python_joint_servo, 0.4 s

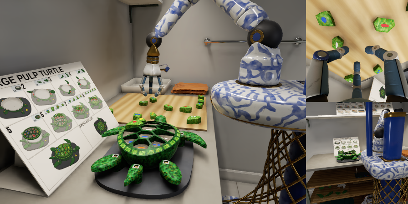R joints 40 44 32 107 -36 36 -94, 512 -122 890, 7 1 -100, -28 96 -1, 43, tips 0 -29 146, 25 15 147, -25 15 146. Torso joints 591. Base. Camera 272 847 1149, 22 -93 -29, -97 -23 -1
arm.servo_j([0.705, 0.768, 0.554, 1.864, -0.629, 0.621, -1.633])
arm.gripper.move(0.043)
arm.move_thumb(0.000, -0.029, 0.146)
arm.move_index(0.025, 0.015, 0.147)
arm.move_middle(-0.025, 0.015, 0.146)
torso.move(0.591)
base.move(0.000, 0.000, 0.000)

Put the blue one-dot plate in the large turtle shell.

arm.servo_j([0.822, 0.888, 0.503, 1.679, -0.585, 0.652, -1.682])
arm.move_thumb(0.000, -0.030, 0.146)
arm.move_index(0.026, 0.014, 0.147)
arm.move_middle(-0.026, 0.015, 0.146)
